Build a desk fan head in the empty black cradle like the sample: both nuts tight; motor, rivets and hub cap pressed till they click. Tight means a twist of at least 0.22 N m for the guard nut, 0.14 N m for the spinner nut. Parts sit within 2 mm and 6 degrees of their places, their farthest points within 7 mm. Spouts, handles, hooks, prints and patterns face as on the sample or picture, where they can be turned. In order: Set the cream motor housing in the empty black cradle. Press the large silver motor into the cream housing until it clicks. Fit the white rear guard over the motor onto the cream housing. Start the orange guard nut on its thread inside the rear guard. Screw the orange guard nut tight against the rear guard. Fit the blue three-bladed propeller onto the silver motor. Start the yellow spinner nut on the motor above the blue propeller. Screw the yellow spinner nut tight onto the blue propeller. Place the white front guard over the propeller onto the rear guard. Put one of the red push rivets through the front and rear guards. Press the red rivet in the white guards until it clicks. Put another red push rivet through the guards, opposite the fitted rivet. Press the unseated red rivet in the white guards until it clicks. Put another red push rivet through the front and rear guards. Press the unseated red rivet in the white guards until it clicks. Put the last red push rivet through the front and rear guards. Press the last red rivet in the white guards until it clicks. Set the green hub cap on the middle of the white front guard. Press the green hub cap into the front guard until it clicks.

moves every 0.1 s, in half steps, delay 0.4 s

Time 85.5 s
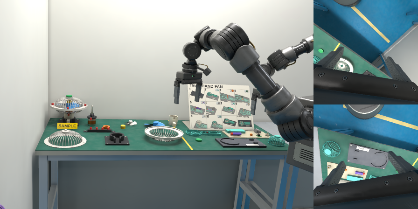C512 R636584657500600500422500437110e696484651 L535564591500600500422500437110e561496535

hold
R500496500 L500496500
R500488500e500488500 L500488500e500488500
R500478500e500476500 L500476500e500476500
R500466500e498464501 L502464499e499464498
R502456499e500458500 L502456499e500458500
R502444499e505452497 L500446500e504450502
R500442500e505450497 L500442500e506448506
R500448500e502452499 L501448502e504450502
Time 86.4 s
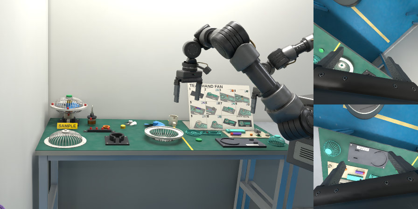C512 R636582657500600500422500437110e696482651 L535561592500600500422500437110e562494535

R500454500e500454500 L503454501e500454500
R500456500e500454500 L500456500e499454498
R500454500e500454500 L499454498e500454500
R500456500e500454500 L499456498e499456498
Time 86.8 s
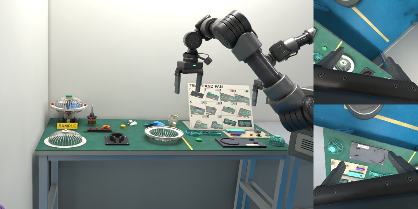C512 R636572657500600500422500437110e697473651 L535551591500600500422500437110e562484535

R500456500e500456500 L500454500e500456500
R500458500e498456501 L501458502e497458499
R500456500e500454500 L501456502e500454500
R500456500e500454500 L500456500e499454498
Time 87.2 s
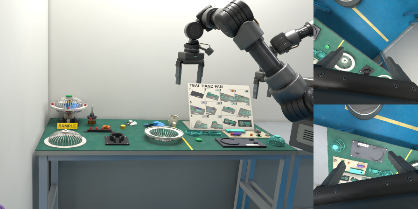C512 R636563657500600500422500438110e697464651 L535542592500600500422500437110e562475535

R500452500e502452499 L500450500e502452499
R502452499e501454502 L502452499e500454500
R502454499e501454502 L502454499e500456500
R501454502e500454500 L500456500e500456500
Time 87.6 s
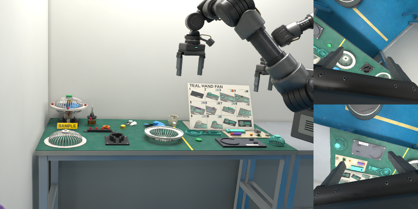C512 R636555657500600500422500437110e697455651 L535534592500600500422500437110e562466535

R500454500e500454500 L500454500e500454500
R500456500e500454500 L500456500e499454498
R500462500e497456502 L500462500e496458498
R500472500e493464504 L500472500e492466496
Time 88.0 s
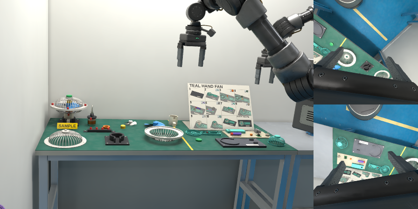C512 R636546657500600500422500438110e697446651 L535525591500600500422500437110e562457535

R500486500 L500486500
hold
L500500500
hold
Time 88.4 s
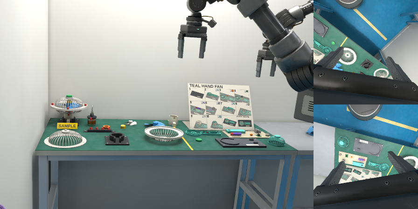C512 R636536657500600500422500437110e697437651 L535515592500600500422500437110e562448535

hold
hold
B500500501
B500500507
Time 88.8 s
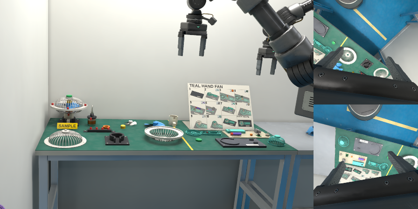C512 R636535657500600500422500437110e696435651 L535514591500600500422500437110e561446535

B500500518
B499500530
B499500542
R498498494 L498500494 B499500552
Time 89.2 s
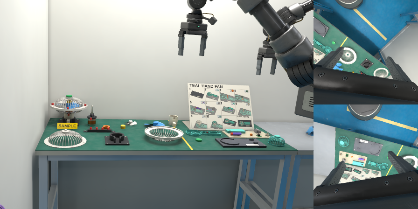C512 R636534657500600500422500437110e696435651 L535514591500600500422500437110e561446535

B499500562
L499500496 B498500569
R499500498 B498500575
L502498496 B498500578
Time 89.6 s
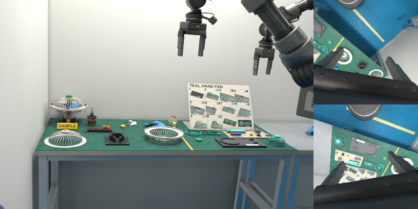C512 R628535653500600500427500432110e689435651 L533514580500600500427500432110e564446525

B499500580
R500498500 B499500580
B498500580
B498500576
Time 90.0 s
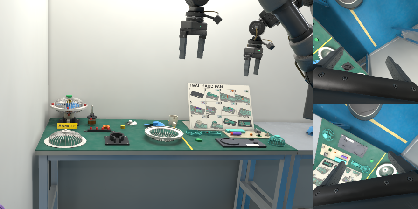C512 R611535638500600500442500419110e671435649 L532514548500600500442500419110e573446500

B498500570
B499500562
B499500553
R501500504 L499498506 B499500543
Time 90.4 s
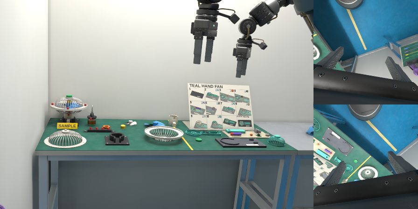C512 R594534617500600500462500407110e650435641 L538514510500600500462500407110e589446474

B499500532
B500500521
R502500503
L498500504 B504500502
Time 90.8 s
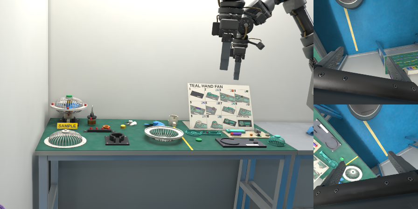C512 R585534598500600500480500402110e635435632 L550514482500600500480500402110e607446456

R501500504 B510500501
B519500504
B528500506
B536500508
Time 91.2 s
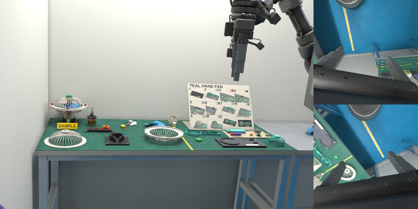C512 R582534590500600500487500401110e630435628 L555514473500600500487500401110e614446451

B542500509
B548500511
B554501512
B560501514
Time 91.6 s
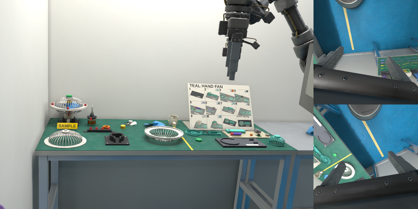C512 R578534591500600500488500401110e623434629 L551513474500600500488500401110e607446451

B565501514
B568501514
B572501515
B574501516
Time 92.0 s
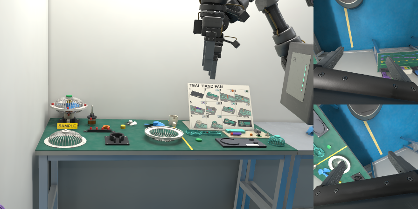C512 R555534590500600500491500400110e601434629 L532513472500600500491500400110e591446451

B574501516
B574501516
B573501516
B572501516
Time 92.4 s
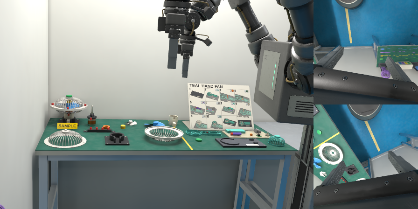C512 R525534587500600500495500400110e570434628 L507514468500600500495500400110e567446450

B569501515
B564501514
B560501513
B556501512
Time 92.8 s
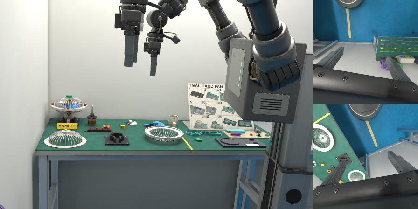C512 R493534583500600500500500400110e536434626 L481514463500600500500500400110e542446448

R504498499 B549501510
B542501509
B536500507
B529500505
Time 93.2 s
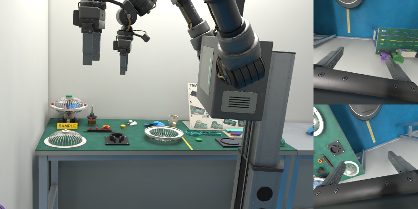C512 R464535577500600500504500400110e505434622 L457514457500600500504500400110e519446445

B520500504
B512500503
hold
hold
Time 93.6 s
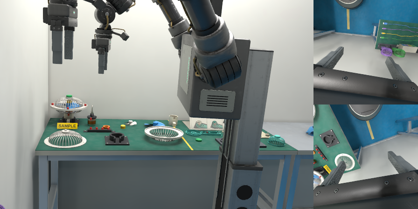C512 R445535573500600500507500400110e485434619 L442514452500600500507500400110e504446442

hold
hold
hold
hold
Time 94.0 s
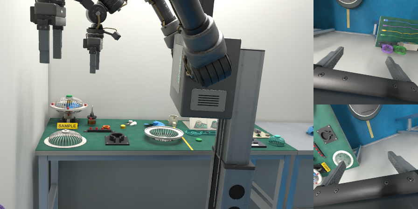C512 R439535571500600500508500400110e479434618 L436514451500600500508500400110e499446441

hold
hold
R507504514500506500464e492506520
R509514532500512500500e481512544
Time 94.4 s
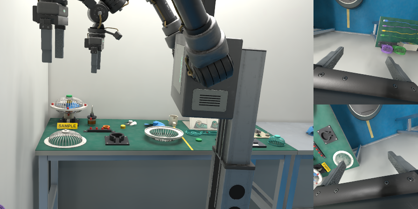C512 R440534572500600500508500400110e479434618 L437514451500600500508500400110e499446441

R516534564500524500500e464528579
R519550590500534500500e452544609
R526564612499542498500e449562630
R529570620499544498500e457574634
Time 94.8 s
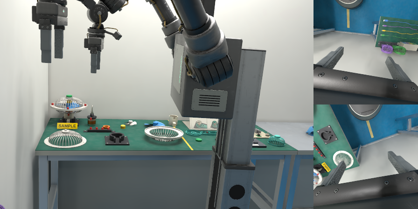C512 R440534572500600500506500400110e478435619 L437514451500600500508500400110e499446441

R531572623502546499500e466586637
R532572620502546499500e481588630
R532572620502546499500e496592628
R532574620502544499500e509596626
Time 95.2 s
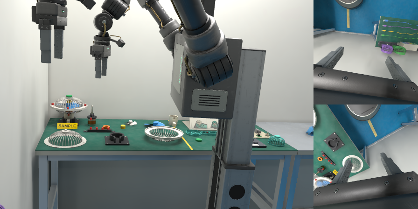C512 R444543588500600500486500401074e470443639 L437514451500600500508500400110e499446441

R533574622502544499500e523600622
R533574622502544499500e542592614
R533574622502542499500e559586607
R532574620502540499500e573582600
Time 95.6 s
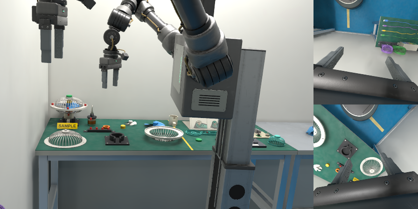C512 R450558612501600499455500411074e466460666 L437514451500600500508500400110e499446441

R531572619502540499500
R532572620502540499500
R535572621502536499500
R537572622502534499500
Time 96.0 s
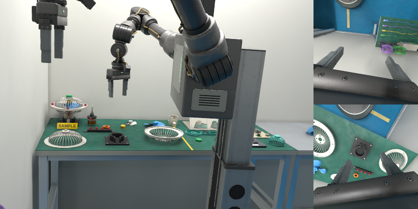C512 R457573636502600499431501428074e474479689 L437514451500600500508500400110e499446441

R543568620503534498500e622604554 Le500498500
R550560616503532498500e619594539
R546540592503528498500
R536522558502522499500
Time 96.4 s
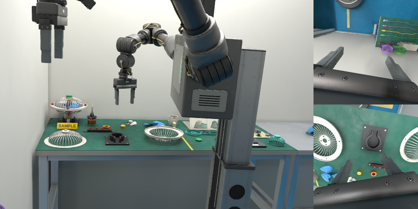C512 R463587660503600499414502449074e493497707 L437514451500600500508500400110e499446441

R528510539502520499500e547510505 Le500500500
R526508536503518498500
R531508539503520498500
R539510548502526499500e558500505
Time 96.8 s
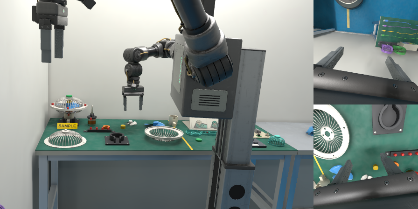C512 R473599682505600499405504469074e516515716 L437513451500600500508500400110e499446441

R562514565502546499500e580490502 Le500500500
R587520588503568498500e602470498 Le500500500
R601520601506584498500e603452492 Le500500500
R600520607508588497500e590444488
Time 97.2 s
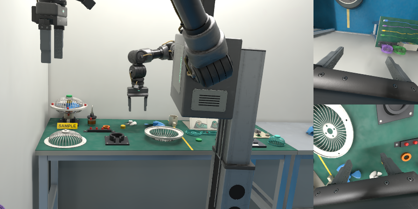C512 R479601689506600500402506481074e525517717 L437514451500600500508500400110e499446441

R595522607508590497500e575456486
R593524608509592499500
R593526608509594499500
R596528609509594499500e543504488
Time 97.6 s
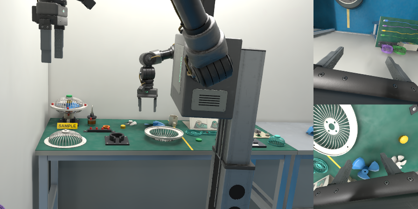C512 R494605705507600499403507523074e543512716 L437514451500600500508500400110e499446441

R592528607509592499500e535516491
R585530600507586500500
R566526578506570498500
R546522556504550499500
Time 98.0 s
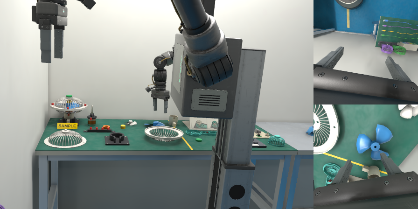C512 R512609726508600500435505576074e555506713 L437514451500600500508500400110e499446441

R522520529504526499500
R509518511
R500512500
hold
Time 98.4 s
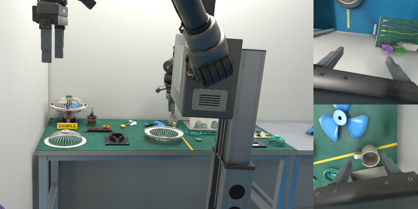C512 R529615746508600499488502599074e559509712 L437513451500600500508500400110e499446441

hold
R499500498
R497502492
R497506485
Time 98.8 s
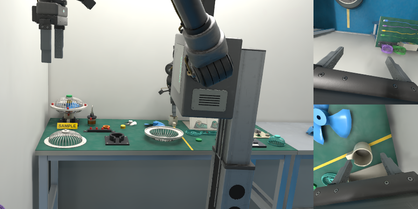C512 R532618749508600500500500600074e559511713 L437514451500600500508500400110e499446441

R498520487
R498534494e492522503
R497536499
R500528500500500500460
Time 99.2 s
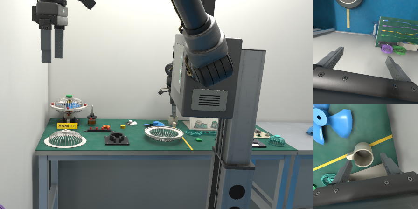C512 R532619749509600500499500600074e559511713 L437514451500600500508500400110e499446441

R502514499500500500460
R500504500500500500460
hold
R500500500500500500460
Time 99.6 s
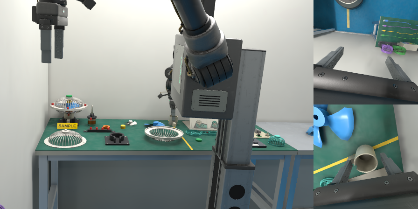C512 R532625747509600500499500600074e558515713 L437514451500600500508500400110e499446441

R500500500500500500490
R500498500500500500490
R500484500500500500490
R502464499
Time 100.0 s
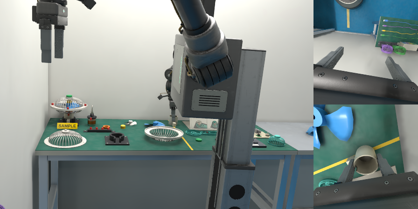C512 R532626747509600500499500600055e557515713 L437514451500600500508500400110e499446441

R502442499
R499430496e525470491
R493442490
R484464479
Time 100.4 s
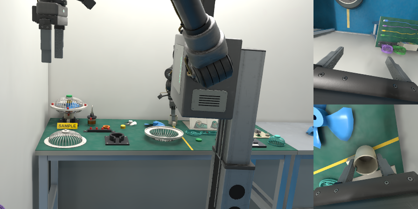C512 R531624747509600500499500600055e557515713 L437514451500600500508500400110e499446441

R462478453
R440480424
R422480400e486500504
R412478388e471502510
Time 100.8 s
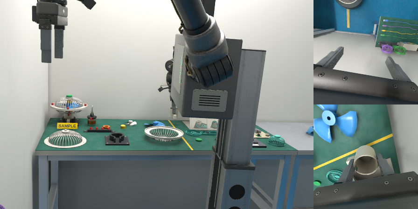C512 R531613746509600501499500600055e562509712 L437514451500600500508500400110e499446441

R408476383e449496514
R407478382497498499500e437506518
R408478383e427514520
R407478384497496499500e408524517
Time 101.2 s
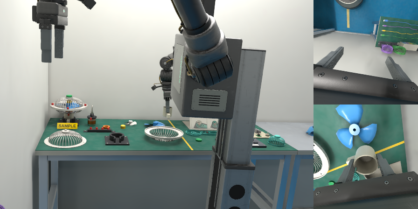C512 R521609734509600501499499600055e561508712 L437513451500600500508500400110e499446441

R407490384500496500500
R408508383500496500500
R407518382500496500500
R408522383
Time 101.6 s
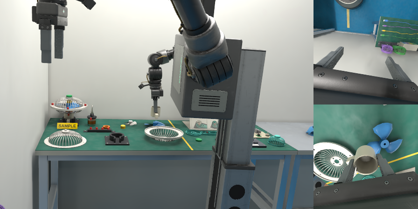C512 R500604708509600500498500600055e550509715 L437513451500600500508500400110e499446441

R408522383
R409522385498500501500e345530458
R411522384497498499500e345520444
R415520390e353498434
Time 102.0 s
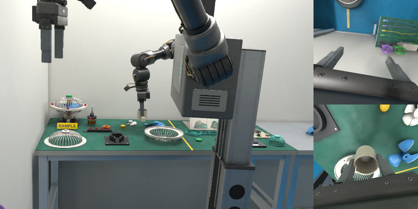C512 R482606685509600501495499600055e525514717 L437514451500600500508500400110e499446441

R430520409e378486435
R449518438501500502500e416488450
R473520467e457500471
R492520488
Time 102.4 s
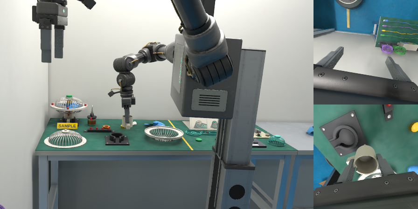C512 R464610662509600500494500600055e494520709 L437513451500600500508500400110e499446441

R500514500
hold
R500500500
hold
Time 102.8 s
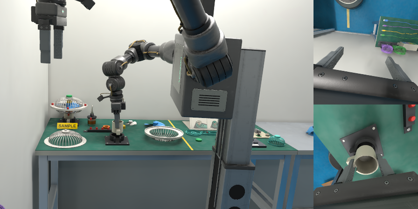C512 R455614651509600501494500600055e475519699 L437514451500600500508500400110e499446441

hold
hold
hold
R499510503
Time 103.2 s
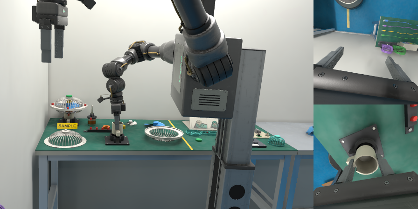C512 R455615651509600501494500600055e475520698 L437514451500600500508500400110e499446441

R496520505
R497532502
R498536501
R500532500
R501522502
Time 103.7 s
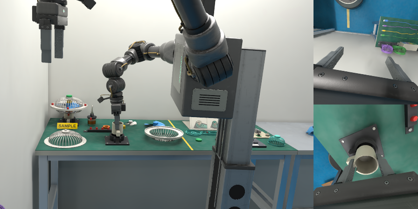C512 R455616651509600501494500600055e475520698 L437514451500600500508500400110e499446441

R500512500
hold
hold
hold
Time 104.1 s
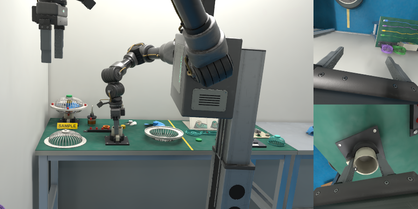C512 R455622652509600501494500600055e474524697 L437514451500600500508500400110e499446441

R500500500500502500511
hold
hold
hold
R500490500
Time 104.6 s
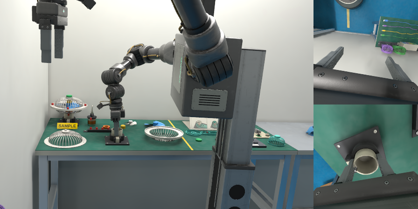C512 R455624652509600501494500600055e474525697 L437514451500600500508500400110e499446441

R502476499
R499466503
R496464505
R484462520
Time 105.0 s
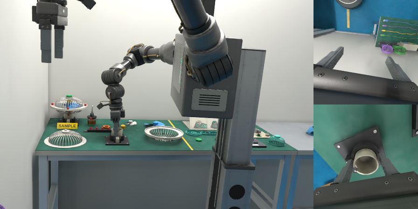C512 R455624652509600501495500600066e474525697 L437514451500600500508500400110e499446441

R468462543501504502500
R448458570501506502476
R433452590501508502500
R423446601499508503500e518456512 Le500502500
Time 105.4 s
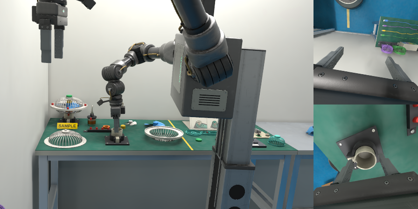C512 R455619652509600501495500600066e475522698 L437514451500600500508500400110e499446441

R419446606501508502500e504454507
R418446607501506502500e490452492
R419450606501506502500e481460486
R414452610501506504500
